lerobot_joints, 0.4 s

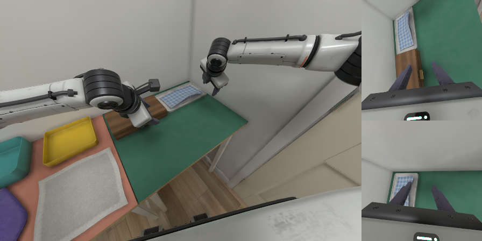R joints 104 39 -109 90 66 -72 129, 643 -275 915, 52 -24 -82, -84 -35 -42, 70. L joints 89 31 -88 115 59 -76 16, 510 28 915, 52 -23 -82, -83 -37 -43, 69. Torso joints 295. Base. Head -12 48. Camera 147 -16 1262, 65 -14 -74, -21 -98 0
{"right_j1.pos": 104.2, "right_j2.pos": 38.7, "right_j3.pos": -109.1, "right_j4.pos": 89.6, "right_j5.pos": 66.4, "right_j6.pos": -72.3, "right_j7.pos": 129.4, "right_grip.pos": 55, "left_j1.pos": 89.3, "left_j2.pos": 30.8, "left_j3.pos": -87.7, "left_j4.pos": 115.3, "left_j5.pos": 59.2, "left_j6.pos": -75.7, "left_j7.pos": 16.2, "left_grip.pos": 54, "t1.pos": 295.1, "forward.pos": 0.0, "left.pos": 0.0, "turn_left.pos": 0.0, "pan.pos": -12.0, "tilt.pos": 48.1}

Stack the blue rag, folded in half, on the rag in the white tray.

{"done": true}
